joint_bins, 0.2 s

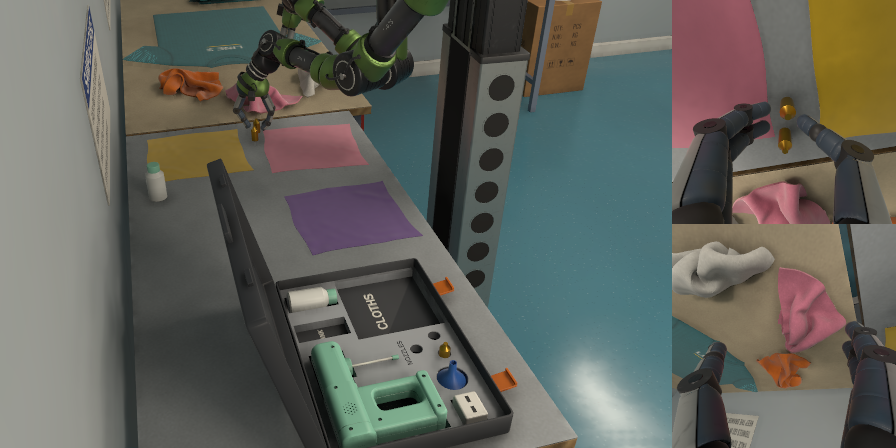R joints 48 -12 134 -38 -81 -120, 278 -550 185, 18 -29 -94, 36 91 -21, 126, tips 0 -75 146, 12 74 147, -12 74 147. L joints -63 32 58 -32 -65 -124, 407 -311 52, 0 0 -100, 97 -26 0, 28, tips 0 23 145, 12 -23 146, -12 -23 146. Torso joints 668. Base. Camera 563 1454 884, -18 -81 -56, -98 22 0

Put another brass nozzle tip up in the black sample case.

128 128 128 128 128 128 255 128 128 128 128 128 128 128 128 128 129 130 123 128 132 129 51 128 128 128 128 128 128 128 128 128 128 128 128 128
